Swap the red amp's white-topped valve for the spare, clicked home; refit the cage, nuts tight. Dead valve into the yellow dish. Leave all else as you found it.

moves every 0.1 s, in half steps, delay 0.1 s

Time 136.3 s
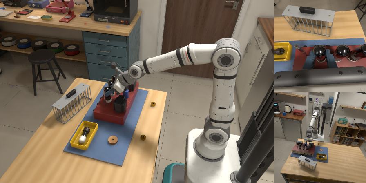C540 R464678456433573515521500598027e583597419

R500496500
hold
hold
R500496500499500502510
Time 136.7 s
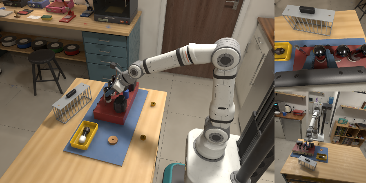C540 R464678456434573515521500598027e583597419

hold
hold
R501500498
hold
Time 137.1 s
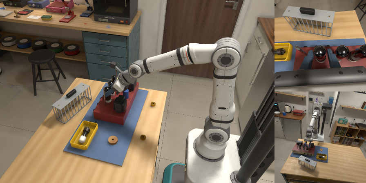C540 R464677456433573514521500598037e583597419

hold
R500500500500500500478
hold
hold
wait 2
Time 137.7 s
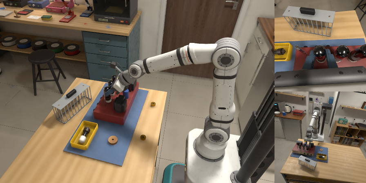C540 R464677456433573514521500598028e583597419

R500490500
R500478500
R500466500
R503458500
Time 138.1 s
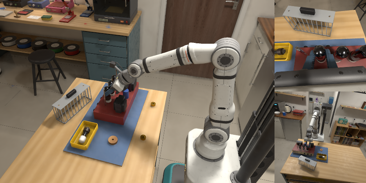C540 R463675456434573514521500598028e584597419

R503474500502500501500
hold
hold
hold
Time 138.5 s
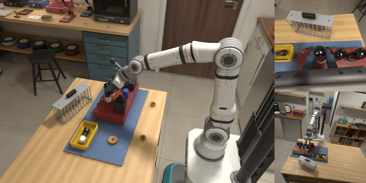C540 R464671456433573515521500598027e585597418

R498510499
R497522500
R497524500
R499518502
R500514500
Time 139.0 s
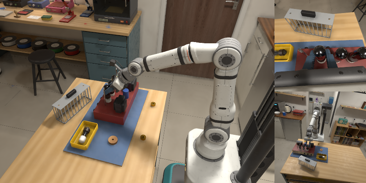C540 R463675456433573515521500598028e583597419

R497518500
hold
hold
hold
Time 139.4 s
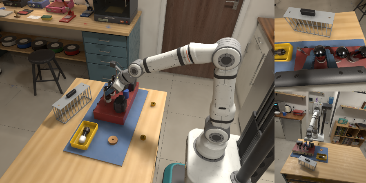C540 R463676456433573515521500598027e583597419

R497516500
R497524500
R497530500
R497534500
R497530500
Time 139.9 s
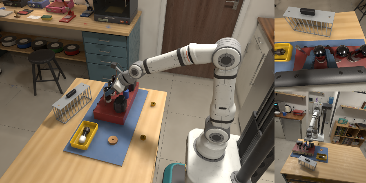C540 R463677456432572515522500598028e583597419

hold
hold
R497520500
R497514500
R497506500
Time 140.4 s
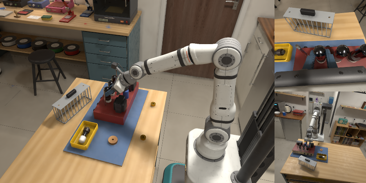C540 R464677456431571515522500598027e583597419

R497500500
R500498500
R500498500
hold
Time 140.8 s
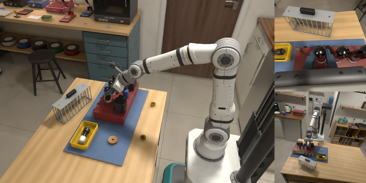C540 R463677456433573515521500598027e583597419

hold
R501496498
R503496500
hold
hold
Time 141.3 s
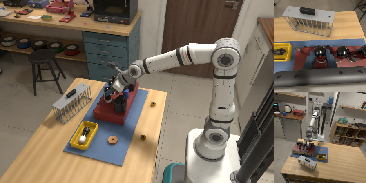C540 R463677456433573515521500598027e583597419

R503496500500500500510
hold
hold
hold
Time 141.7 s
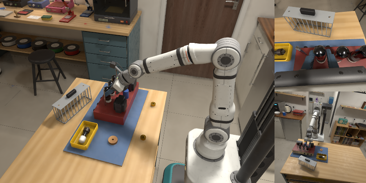C540 R464677456433573515521500598037e583597419

hold
hold
R500500500498500499478
hold
R500500500500500500500
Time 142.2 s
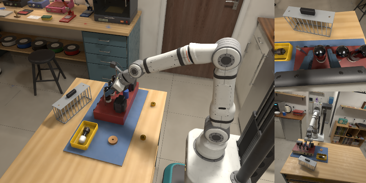C540 R464677456433573515521500598037e583597419

hold
hold
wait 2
R500504500
R500510500
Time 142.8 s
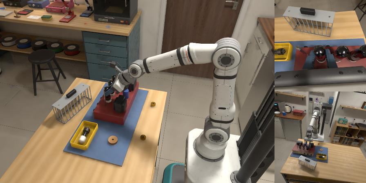C540 R464677456433573515521500598027e583597419

R500516500
R500520500
R500522500
hold
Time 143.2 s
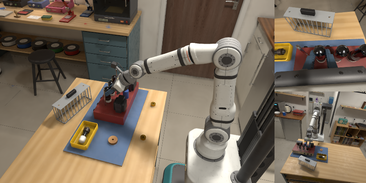C540 R464677456432572515521500598027e583597419

R497518500
R497514500
R497510500
R500506500499500494510
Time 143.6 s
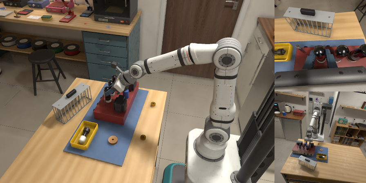C540 R464677456432572515522500598027e583597419

R500504500
R500504500500500497500
hold
hold
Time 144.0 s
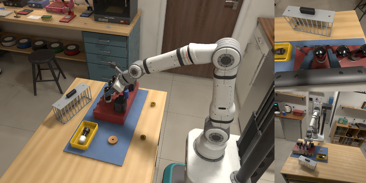C540 R464677456433573515522500598037e583597419

hold
R500500500500500500478
hold
hold
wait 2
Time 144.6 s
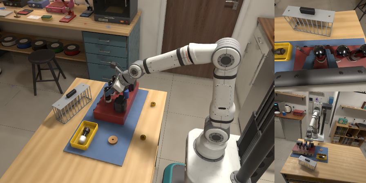C540 R464677456433573515522500598028e583597419

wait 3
R500498500
hold
R500496500
hold
hold
R500496500500500500510
hold
hold
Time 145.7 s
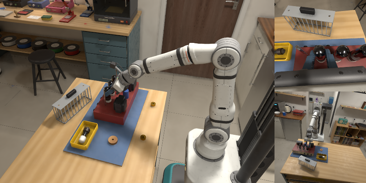C540 R463677456433573515522500598031e583597419

hold
hold
hold
R515488496
R539464491
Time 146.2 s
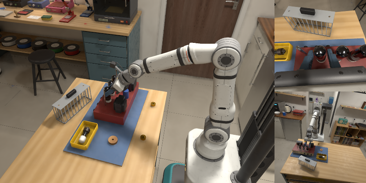C540 R464676455433573515522500598038e584597419

R565440483500502500500
R581430478500506500500
R571430475500512503500
R539430477500516503500
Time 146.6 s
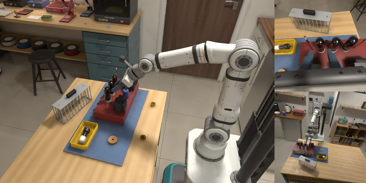C540 R476666452433573516524500597038e597596415

R487444483500516500540
R429468495500514500540
R392490505500512500540
R380496508502510501538
